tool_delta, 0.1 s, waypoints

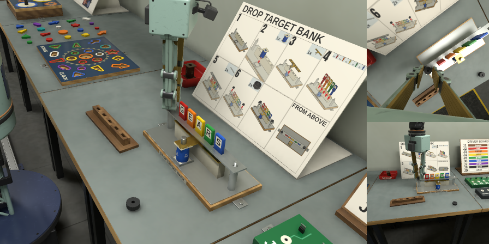R -5 402 738, 0 100 0, -20 0 -98, 32. Base. Camera 506, 3 54 84, 100 -6 0

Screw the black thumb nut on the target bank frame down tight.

R500500500500500499500 B500499500
